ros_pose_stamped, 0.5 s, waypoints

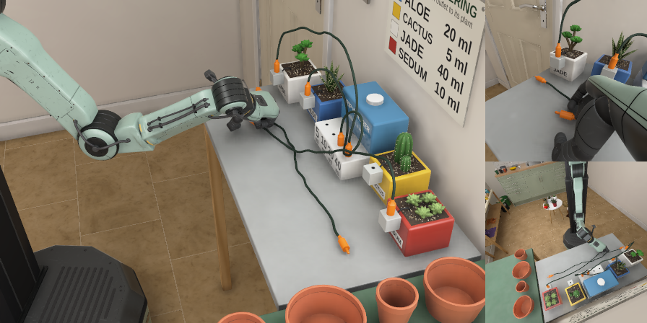R 646 167 12, -29 39 -87, 80 60 0, 35, tips 21 19 135, 20 93 138, 8 53 90, -14 49 80. Camera 792 -1160 907, -10 79 -61, 99 9 -5
pose: {position: {x: 0.6463, y: 0.1671, z: 0.0117}, orientation: {x: -0.433, y: -0.865, z: -0.113, w: 0.226}}
gripper: {position: 0.0347}
thumb: {thumb_x: 0.0209, thumb_y: 0.0193, thumb_z: 0.1353}
index: {index_x: 0.0205, index_y: 0.0935, index_z: 0.1378}
middle: {middle_x: 0.0080, middle_y: 0.0526, middle_z: 0.0896}
ring: {ring_x: -0.0136, ring_y: 0.0486, ring_z: 0.0800}

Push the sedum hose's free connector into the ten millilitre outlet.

pose: {position: {x: 0.6525, y: 0.1747, z: 0.0016}, orientation: {x: -0.433, y: -0.865, z: -0.113, w: 0.225}}
gripper: {position: 0.0246}
thumb: {thumb_x: 0.0226, thumb_y: 0.0251, thumb_z: 0.1289}
index: {index_x: 0.0227, index_y: 0.0847, index_z: 0.1304}
middle: {middle_x: 0.0081, middle_y: 0.0527, middle_z: 0.0897}
ring: {ring_x: -0.0136, ring_y: 0.0486, ring_z: 0.0802}
